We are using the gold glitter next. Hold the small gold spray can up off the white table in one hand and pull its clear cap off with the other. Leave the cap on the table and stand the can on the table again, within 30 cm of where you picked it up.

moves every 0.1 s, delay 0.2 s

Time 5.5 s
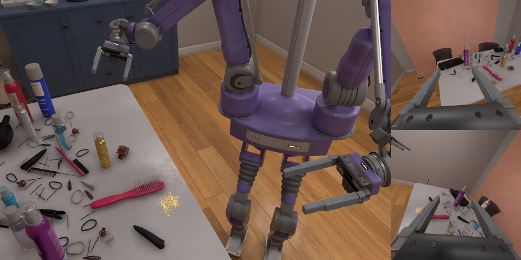C539 R433612453503516401405469492080e516553492 L545616345403517483483501599080e616554443

hold
R498505499502501499500 L494501504500501499500
R495513498505502497500 L485503511499504497500
R491522497510504495500 L473505520499507494500
R487531495514506493500 L463508527498509491500
R486537494515507492500 L458509531498510490500
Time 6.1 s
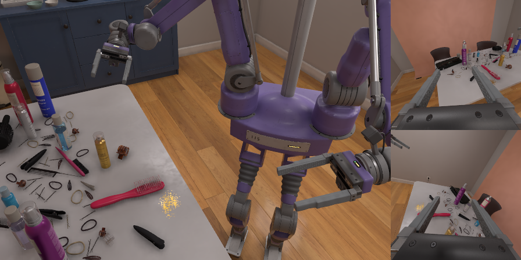C539 R432616452501521402404472493080e515553492 L540617348403520487487502599080e615554444

R485538495516507492500 L457509532498511490500
R486538495517507492500 L457509533498511489500
R486537495517507492500 L457509532498511489500
R487537495516507492500 L457509532498512490500
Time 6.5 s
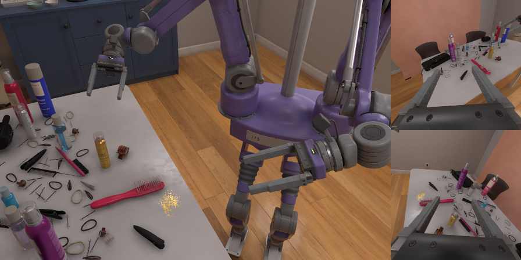C539 R426631450496542409401484497080e513553491 L522621362406534501503506600080e613553446

R488538495516507491500 L457509532498511490500
R491533495514506493500 L463507527498509491500
R494524497511504495500 L474506521498507494500
R498513498506502497500 L486503512499504497500
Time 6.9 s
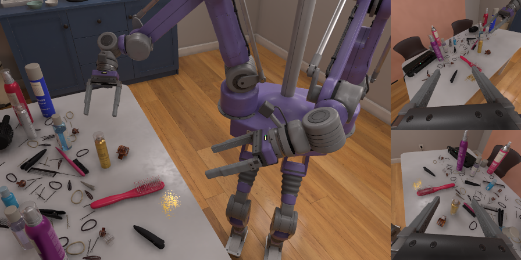C539 R420647447494563422400497505080e510555490 L504625375414549514520507598080e610554446

R500505499503501499500 L495501504500502499500
hold
hold
R500501499 L500500500
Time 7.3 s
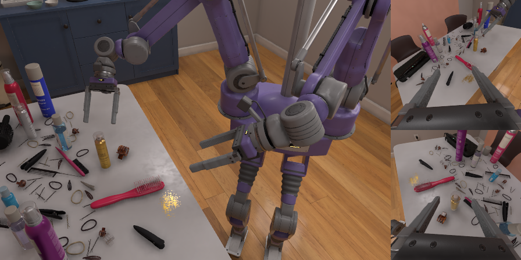C539 R419652447494569428400500508080e508556488 L498626380417552518526507596080e607555445

R500510497
R499520493
R498531489
R499538487
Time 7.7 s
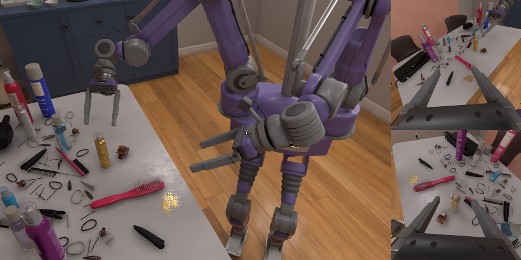C539 R419655446494569428400500508080e507556488 L498626380417552518526507596080e607555445

R499540486
R499539486
R498536488
R499530490500500500460
